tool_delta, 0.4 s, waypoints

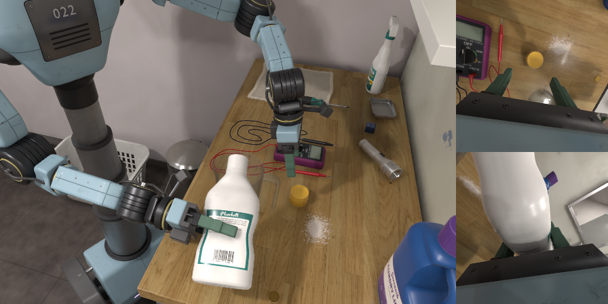R 9 563 380, 95 7 -32, -5 -93 -37, 59. L 167 584 611, 18 97 -15, -26 -10 -96, 78. Camera 705, 0 67 74, 100 0 0

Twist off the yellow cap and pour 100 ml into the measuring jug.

R502510500497500490495 L499500500500500500500
